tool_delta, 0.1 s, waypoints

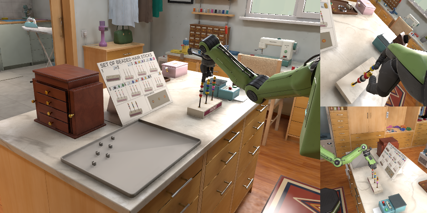R 227 377 1330, 0 100 0, 23 0 97, 10, tips 18 29 107, 18 65 108, 6 43 74, -10 40 66. Base. Camera 551, 1 36 93, 100 -4 0

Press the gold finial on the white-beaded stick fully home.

R505501511499498503501t500500500i500500500m500500500r500499500 B500500500
